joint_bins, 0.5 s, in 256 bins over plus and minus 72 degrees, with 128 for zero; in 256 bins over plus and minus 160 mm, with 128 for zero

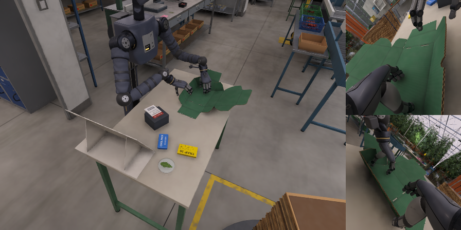R joints 24 33 -62 127 3 -66 45, 426 -14 874, 24 14 -96, 83 49 28, 78, tips 15 1 125, 21 94 126, 4 95 126, -13 96 122, -28 95 107. L joints 12 31 -19 105 46 -69 -19, 496 188 817, 1 0 -100, -73 69 -1, 73, tips 15 -2 124, 21 -91 125, 4 -89 125, -12 -91 122, -28 -92 108. Torso joints 721. Base. Camera 912 -1082 1721, -35 65 -68, 86 50 4

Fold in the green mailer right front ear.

121 130 132 115 107 160 137 138 128 136 127 128 124 128 128 125 128 128 125 128 128 126 128 128 128 128 128 128 128 128 191 128 128 128 128 129 129 128 127 129 128 128 128 128 128 128 128 128 128 128
